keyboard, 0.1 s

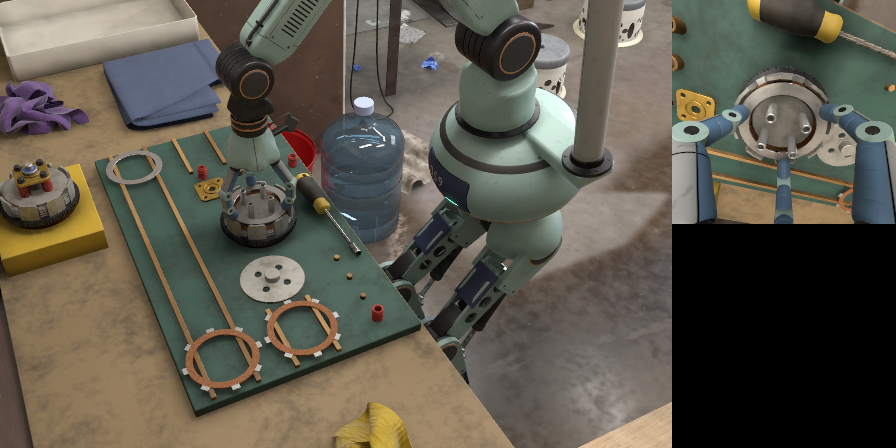R -140 852 1013, 0 100 0, 26 0 -96, 88, tips 0 -52 147, 46 26 147, -45 26 147. Base. Camera 940, 0 67 74, 100 0 0

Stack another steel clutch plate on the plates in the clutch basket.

> z7 thumb 0 -1 0
